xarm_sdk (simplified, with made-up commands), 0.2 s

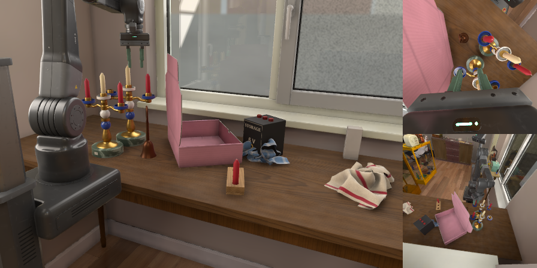R 499 34 1219, 0 1 -100, -60 80 0, 35. Base. Camera -624 -757 1373, 87 39 -31, 41 -91 2
arm.set_servo_cartesian([499.3, 34.0, 1218.9, 179.9, 0.4, -142.9])
arm.set_gripper_position(272)
base.move(0.0, 0.0, 0.0)

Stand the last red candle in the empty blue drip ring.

arm.set_servo_cartesian([466.0, -8.3, 1215.5, 180.0, 0.1, -142.9])
base.move(0.0, -0.2, 0.0)
